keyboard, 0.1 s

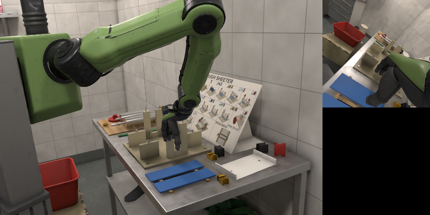R 11 409 952, -1 100 2, -41 -3 91, 68, tips 15 6 124, 21 88 126, 4 89 125, -12 89 122. Base. Camera 533, -2 28 96, 100 6 0

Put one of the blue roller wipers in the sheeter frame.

> f10
